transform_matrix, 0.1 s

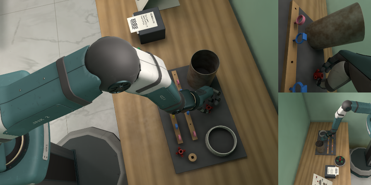R 664 47 37, 33 -37 -87, 80 60 4, 25, tips 16 29 124, 21 63 126, 4 74 125. Base. Camera 418 -187 945, 1 36 -93, 97 -22 -8
matrix: -0.510 0.796 0.326 0.664 0.709 0.603 -0.366 0.047 -0.488 0.045 -0.872 0.037; gripper: 0.025; thumb: 0.016 0.029 0.124; index: 0.021 0.063 0.126; middle: 0.004 0.074 0.125
base: 0.000 0.000 0.000

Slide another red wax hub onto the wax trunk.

matrix: -0.509 0.808 0.298 0.664 0.723 0.589 -0.360 0.048 -0.467 0.032 -0.884 0.034; gripper: 0.024; index: 0.021 0.064 0.126
base: 0.000 0.000 0.001
